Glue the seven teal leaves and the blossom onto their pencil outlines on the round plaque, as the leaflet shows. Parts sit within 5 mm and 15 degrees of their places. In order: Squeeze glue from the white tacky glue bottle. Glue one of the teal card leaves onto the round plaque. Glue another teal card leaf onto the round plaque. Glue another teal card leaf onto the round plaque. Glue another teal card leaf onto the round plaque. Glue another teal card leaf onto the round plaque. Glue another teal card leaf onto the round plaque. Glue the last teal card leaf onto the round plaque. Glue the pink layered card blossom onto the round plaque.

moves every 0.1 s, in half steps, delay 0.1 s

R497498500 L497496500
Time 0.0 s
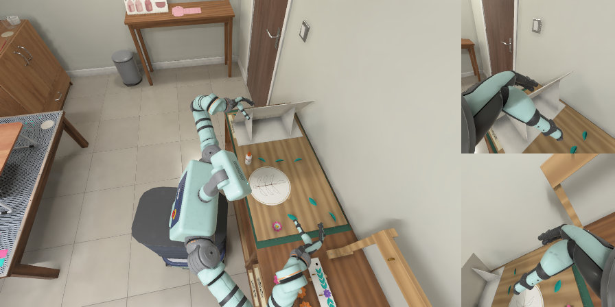C556 R571693304503518598597523492081t513490603i518589604m503590605e523739225 L527683436579557479474500403081t513510603i518411604m503411605e460709469

R498506496494506501500t500506501i500494501m500494500
R500520490484516501500t500511501i500489501m500488500
R509536491478522499500t500508501i500488501m500488500 L497498498
R518550498478522496500t500505500i500496500m500495500
R527562500477518494500t500504500i500497500m500496500
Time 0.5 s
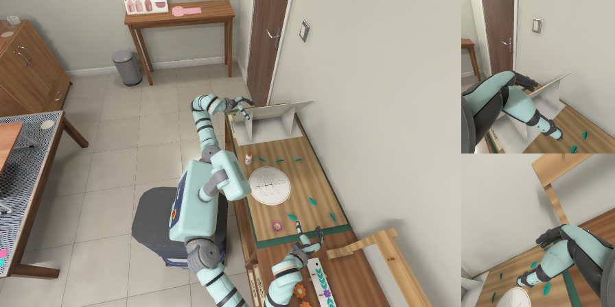C556 R573700303515530594595522478066t513499605i518577606m503578605e519736222 L527683436579557479474500403081t513510603i518411604m503411605e460709469

R534568497474516491500t500510501i500495500
R533570489472514487500t500502500i500499500m500498500e489514495
R527570483473508483500t500510500i500495500m500496500
R516574477474502484500t500498499i500501500m500499500
R506576475474500484500m500501500
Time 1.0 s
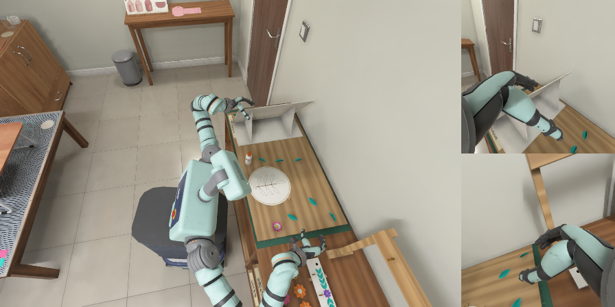C556 R583722299531550581593501464053t513508605i518573606m503574605e513740218 L527683436579557479474500403081t513510603i518411604m503411605e460709469

R498554482482498487500i500503500
R496522492492498494500m500501500
hold
hold
hold
hold
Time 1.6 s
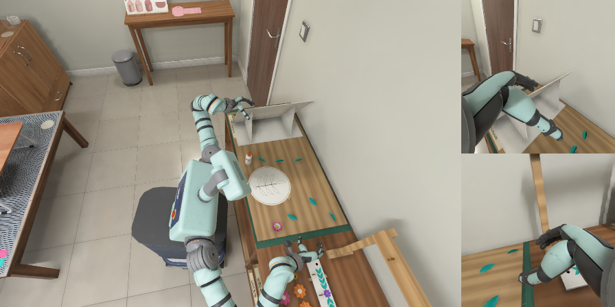C556 R583730297533555577593493465060t513503604i518576606m503576605e509743216 L527683436579557479474500403081t513510603i518411604m503411605e460709469

R498496499
R497494498
hold
R497496500
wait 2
R498494499 L497496500
R496486499e498486499 L494488501e484488496
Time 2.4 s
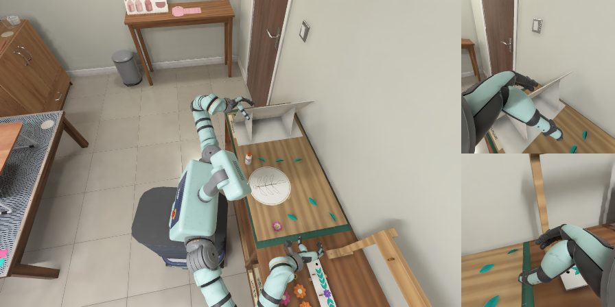C556 R583730297533555577593493465060t513503604i518576606m503576605e509742216 L527683436579557479474500403081t513510603i518411604m503411605e460709469

R494474501e490466497 L493476500e461472489
R493462500500500497500e484450498 L490466500500500497500e452456488
R493454500e482442502 L490458500e451444489
R496448499e483436503 L493450500e454432489
R498444499e487434505 L496444499e459426488
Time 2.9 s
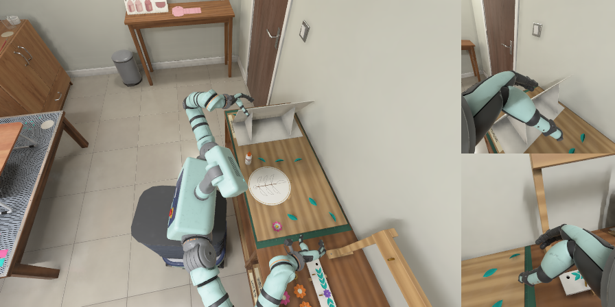C556 R581720297534554577593491465060t513503604i518576606m503576605e505727216 L525674436580556479474500403081t513510603i518411604m503411605e447696466

R498448499e488440506 L498446499e467430491
R498454499e488448506 L500454500e475436494
R498458499e488452506 L500458500e478442496
R497460500e489456505 L497460500e481444499
R498460499e490456507 L497460500e481444499
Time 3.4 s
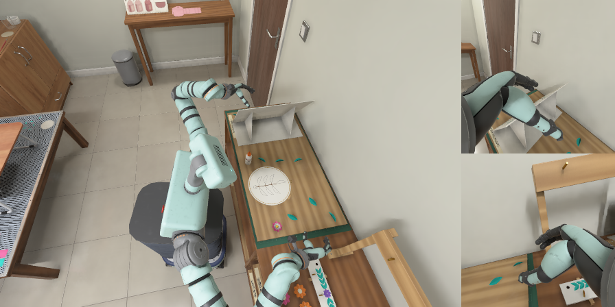C556 R581707297533554577593492465060t513503604i518576606m503576605e501712217 L525661436580556479474500403081t513510603i518411604m503411605e439678464

R498460499e490454507 L498460499e481442499
R498458499e491454506 L498458499e484440498
R500460500e491456506 L498460499e484442498
R500460500e493456507 L498460499e484442498
R498460499e491456506 L498458499e487442498
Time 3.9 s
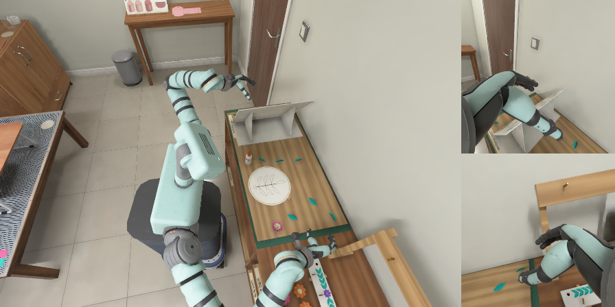C556 R582697297533554577593492465060t513503604i518576606m503576605e499702219 L525651436580556479474500403081t513510603i518411604m503411605e434665463

R498462499e491456506 L499458502e487442498
R500460500e493456507 L499458502e488440496
R500458500e493454507 L498458499e488438496
R498458499e493452507 L498458499e487438493
R498460499e494454505 L500458500e487438493
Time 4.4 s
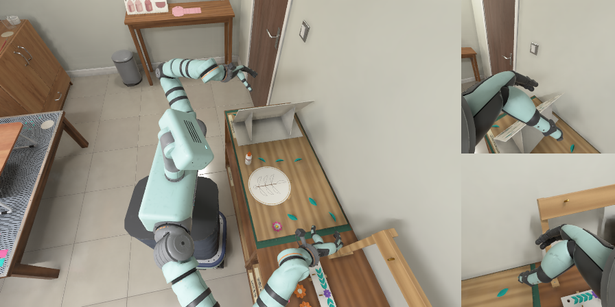C556 R582686297533554577593492465060t513503604i518576606m503576605e496686220 L526639436580557479474500403081t513510603i518411604m503411605e430645461

R500464500e494456505 L500462500e489438492
R500470500e494458505 L500468500500500500500e486440492
R500478500e494466505 L500478500e487450491
R500490500500502503500e498482503 L500488500e491468489
Re502494501 L500496500e494488491
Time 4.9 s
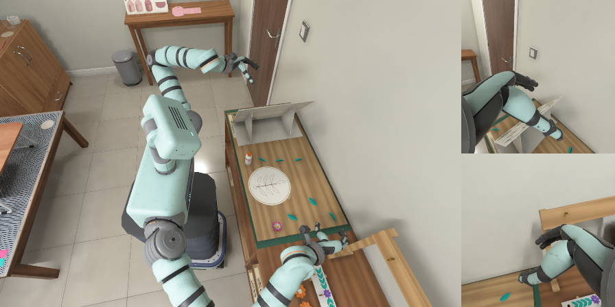C556 R582679297533554577593492465060t513503604i518576606m503576605e494677222 L526632436580557479474500403081t513510603i518411604m503411605e426632460

R498498499500500500500
R498494499 L500494500500500500500
hold
L494494501500500500500
B500500503
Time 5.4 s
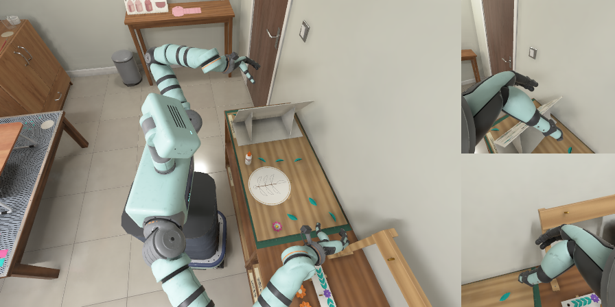C556 R583679296533555577593493465060t513503604i518576606m503576605e494677222 L527632436579557479474500403081t513510603i518411604m503411605e426631459

L496496499 B500501510
B500502519
B500502529
B500503538
B500504546
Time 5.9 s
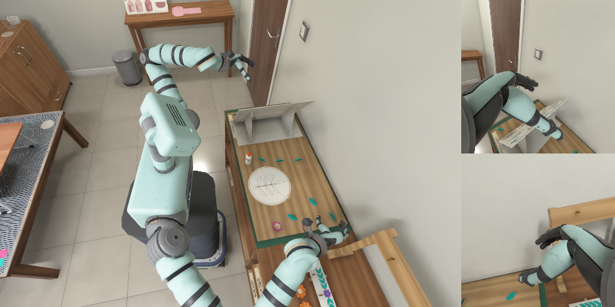C556 R586679307528555579596493472060t513503604i518576606m503576605e505677228 L520632442581557484481500402081t513510603i518411604m503411605e416631458

B500504554
B500505562
B500506567
B499506571
B499506576
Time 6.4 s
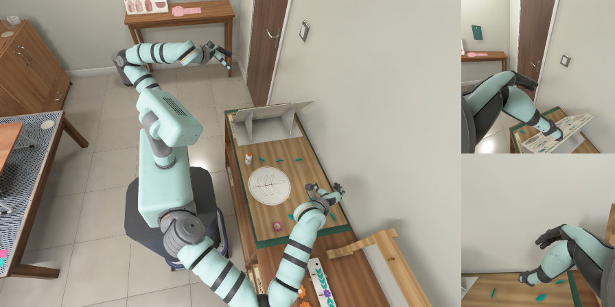C556 R590679340511555583599493491060t513503604i518576606m503576605e525677244 L499632459582557501501500400081t513510603i518411604m503411605e395631454

B500506578
B500507579
B499507579
B499506578
B500506576
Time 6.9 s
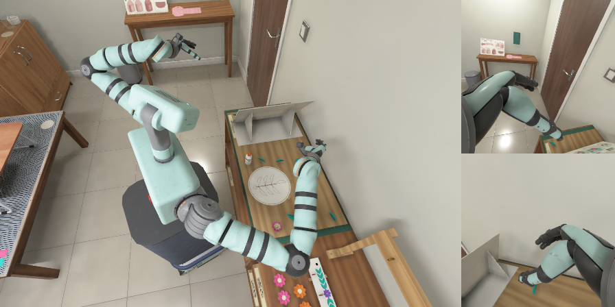C556 R582679393484555582597493524060t513503604i518576606m503576605e554677284 L458632476577557527533500406081t513510603i518411604m503411605e358631435

B500506572
B500505567
B500505561
B500505554
B500504546
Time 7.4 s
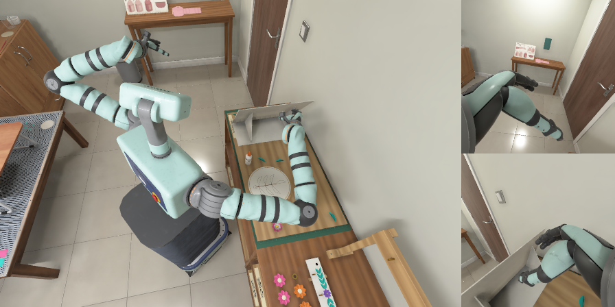C556 R566679428465555576588493546060t513503604i518576606m503576605e563677312 L425632479569557545555500416081t513510603i518411604m503411605e341631419

B500503538
B500502529
B500502520
B500501510
hold
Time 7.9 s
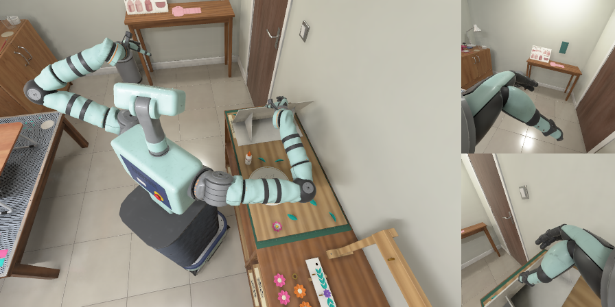C556 R554679446455555571581493558060t513503604i518576606m503576605e566677330 L407632478562557554565500424081t513510603i518411604m503411605e332631406

hold
hold
hold
hold
R497502493501498498500
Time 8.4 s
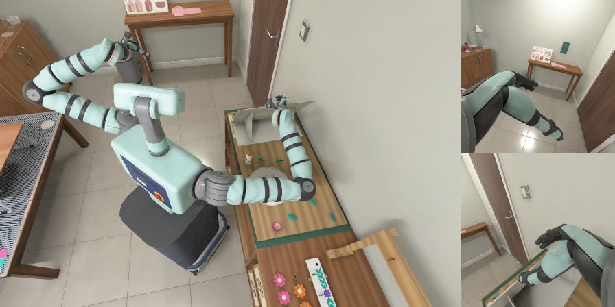C556 R554679446455555570581493558060t513503604i518576606m503576605e566677331 L407632477562557554566500425081t513510603i518411604m503411605e331631406

R493524468507492497500
R490548441513486495500
R491566434516484494500
R492578440518482496500
R494584447515482496500
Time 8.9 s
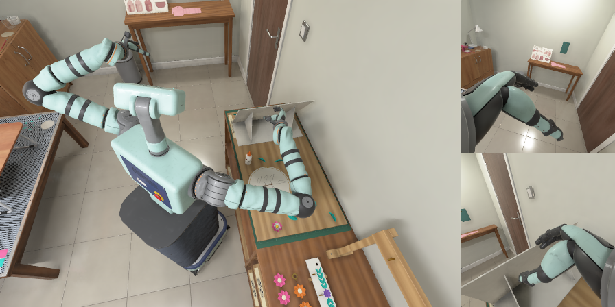C556 R552693433448548571573482566060t513503604i518576606m503576605e564685314 L407631477562557554566500425081t513510603i518411604m503411605e331631406

R495586452514484498500
R495584455513484499500
R495582452510484500500
R496580448506486502500
R494578444502486504500
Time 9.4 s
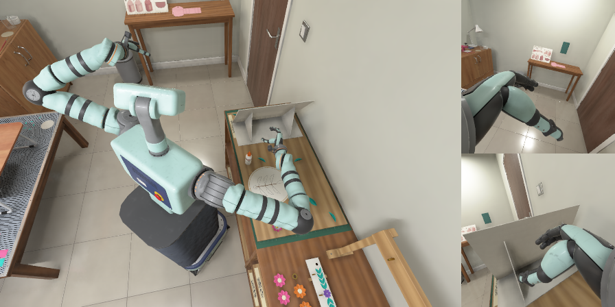C556 R551717420439542567563474573060t513503604i518576606m503576605e561684304 L407632478562557554566500425081t513510603i518411604m503411605e332631406

R489576440498488506500
R484574440491490509500
R476568444482492512500
R469562451475496514500
R466552468475498511500
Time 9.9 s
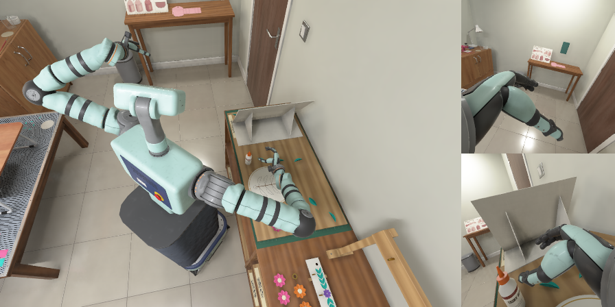C556 R545737404430542558559489580060t513503604i518576606m503576605e561681301 L407632477562557554566500425081t513510603i518411604m503411605e332631406

R469538485477500508500
R480520493
hold
hold
hold
hold
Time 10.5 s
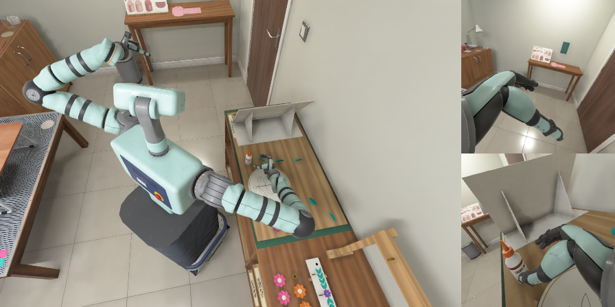C556 R541743402428545553559499580060t513503604i518576606m503576605e561682302 L407632477562557554566500425081t513510603i518411604m503411605e332631406

hold
R497496500
hold
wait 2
R482510514
R467524528
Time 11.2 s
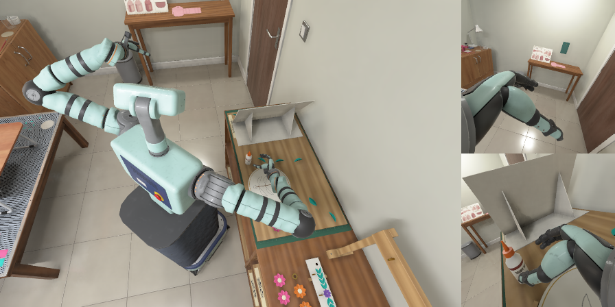C556 R541744403428545553559499580060t513503604i518576606m503576605e561682302 L407632477562557554566500425081t513510603i518411604m503411605e332631406

R466526530497500500500
R469524527
R471520523
R476516517
R482512512
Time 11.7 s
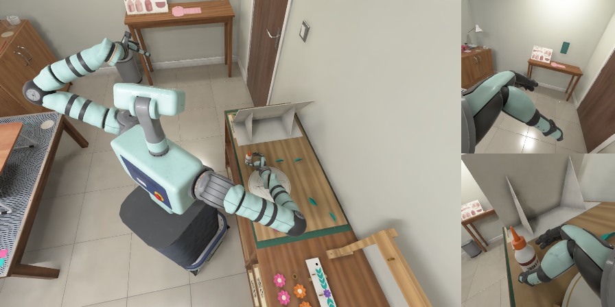C556 R531751411428546552559501581060t513503604i518576606m503576605e558698306 L407632478562557554566500425081t513510603i518411604m503411605e332631406

R485508507
R492502504
hold
hold
Rt500504500i500499500m500497500
Rt500507500i500497500m500495500
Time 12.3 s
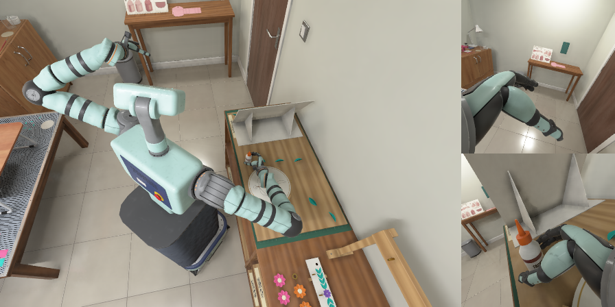C556 R530753412428546553559501580059t513504604i518575606m503575605e556701306 L407632477562557554566500425081t513510603i518411604m503411605e332631406

Rm500495500
Rt500506500i500497500m500495500
Rt500505500i500496500m500495500
Rm500495500
Rt500504500i500496500m500495500
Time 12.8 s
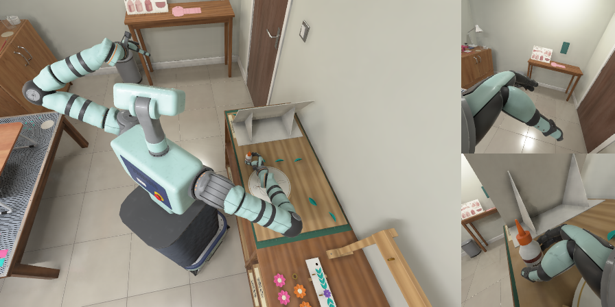C556 R530753412428546553559501580043t513513604i518570606m504567605e556701306 L407632477562557554566500425081t513510603i518411604m503411605e332631406

Rt500503500i500496500m500495500
Rt500503500i500496500m500495500
Rt500504500i500495500m500495500
Ri500495500m500495500
Rt500500501i500494500m500495500
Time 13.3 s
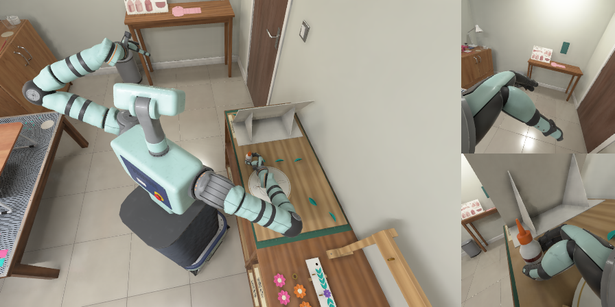C556 R530753412428546553559501580033t513516604i518564606m504560606e556701306 L407632477562557554566500425081t513510603i518411604m503411605e332631406

Rt500498500i500494500m500500499
Ri500494500
Ri500494500m500501500
Ri500493500
Rt500505500i500497499m500499500
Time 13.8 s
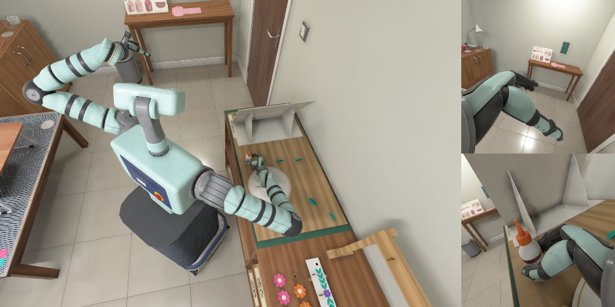C556 R530753412428546553559501580032t513513604i518556606m504560605e556701306 L407632477562557554566500425081t513510603i518411604m503411605e332631406

Rt501511499i500496498m500498499
Rt501515498i500495498m500497499
Rt501512498i500493498
Rt500512498i499490498m500496499
hold
hold
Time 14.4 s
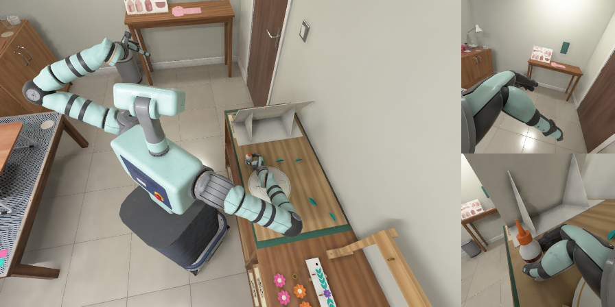C556 R530753412428546553559501580029t513517605i518557606m504559605e556701306 L407632477562557554566500425081t513510603i518411604m503411605e332631406

R502480494500502503500
R508466489500502510500
R518470481499506522500
R527482475501510530500
R530488475498512533500
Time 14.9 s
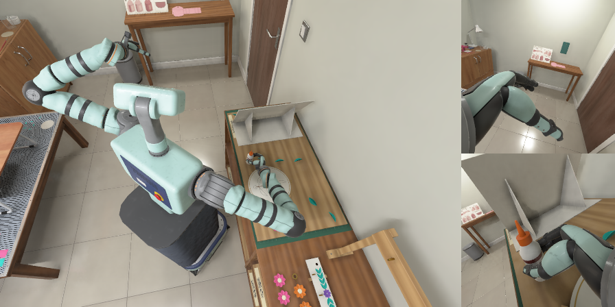C556 R533748410425537555562508578028t512516605i517556606m503559605e559693305 L407632477562557554566500425081t513510603i518411604m503411605e332631406

R527490475497512535500
R525492479498512533500
R524492480498512533500
R521492481496512534500t503512497i500491497
R520494482496512534500
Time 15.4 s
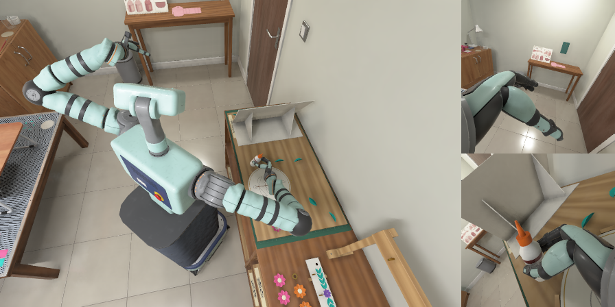C556 R540745404424514564564531570028t512516605i517556606m503559605e561686304 L407632477562557554566500425081t513510603i518411604m503411605e332631406

R517494483497514532500
R516494484494514533500
R515494486494514533500
R514496488494514533500
R514496488494512533500
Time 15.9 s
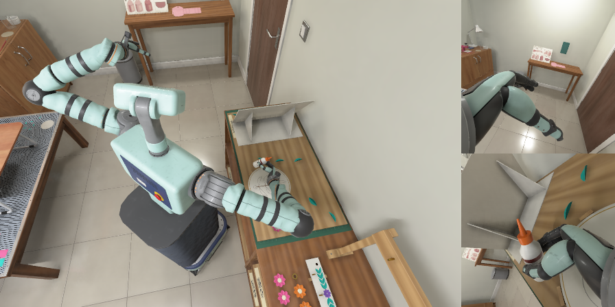C556 R546744400432494573559554560028t513516604i517556605m503558605e560684302 L407632477562557554566500425081t513510603i518411604m503411605e332631406

R514496488492512531500t500512498
R513496489491514533500
R511496491491514533500
R510496490492512531500
R510496490492512531500
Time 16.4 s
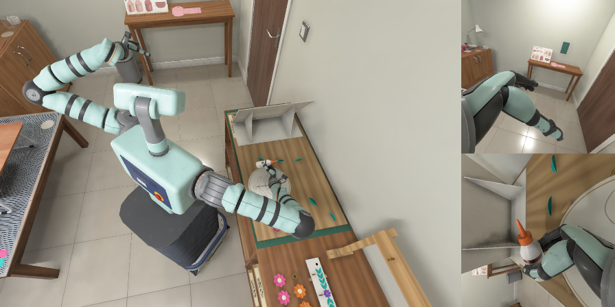C556 R550744398446481582545575548028t512516604i517556605m503558605e560682301 L407632477562557554566500425081t513510603i518411604m503411605e332631406

R509496491491512533500
R509496491491510533500
R509496491491510533500
R507498493491512533500
R507498493491512533500
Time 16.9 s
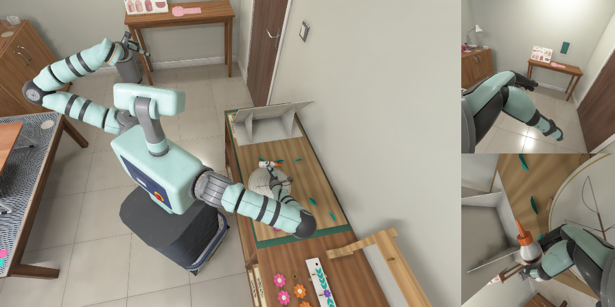C556 R554743396463473589523590537028t512516604i517556605m503558605e561679301 L407632477562557554566500425081t513510603i518411604m503411605e332631406

R507496493491510530500
R502496497494504518500
hold
hold
hold
